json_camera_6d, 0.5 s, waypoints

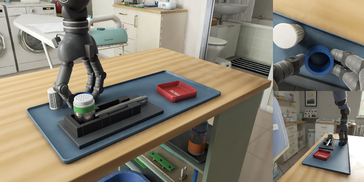R -150 16 647, -2 91 42, 57 -33 75, 44, tips 0 -34 176, 15 32 178, -15 32 177. Camera 321, 2 -91 -42
{"arm": {"position": [-0.150, 0.016, 0.647], "rotation": [-0.820, -0.258, 0.512, 0.573, -0.334, 0.749], "gripper": 0.044, "thumb": [0.000, -0.034, 0.176], "index": [0.015, 0.032, 0.178], "middle": [-0.015, 0.032, 0.177]}}

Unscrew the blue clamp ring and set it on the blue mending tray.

{"arm": {"position": [-0.149, -0.005, 0.633], "rotation": [-0.824, -0.249, 0.509, 0.566, -0.336, 0.753], "gripper": 0.053, "thumb": [0.000, -0.038, 0.176], "index": [0.015, 0.036, 0.178], "middle": [-0.015, 0.036, 0.178]}}
